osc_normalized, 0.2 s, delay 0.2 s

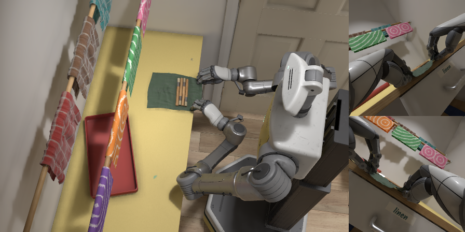R 433 -330 769, 79 25 -55, 53 17 83, 0, tips 18 47 132, 25 59 135, 6 58 133, -11 56 131. L 415 -198 771, 73 -34 -60, -55 24 -80, 0, tips 18 -46 133, 25 -57 136, 6 -56 134, -11 -57 131. Base. Camera 265 745 2441, 13 -46 -88, -96 -27 0

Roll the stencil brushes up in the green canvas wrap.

[0.037, 0.001, 0.054, -0.037, 0.150, 0.001, 1.00, 0.004, 0.015, -0.007, 0.000, -0.008, 0.000, 0.001, -0.006, -0.004, 0.000, 0.000, 0.000, 0.024, 0.006, 0.051, -0.011, 0.153, -0.001, 1.00, 0.000, 0.000, 0.000, 0.000, 0.000, 0.000, 0.000, 0.000, 0.000, 0.000, 0.000, 0.000, 0.000, 0.000, 0.000]
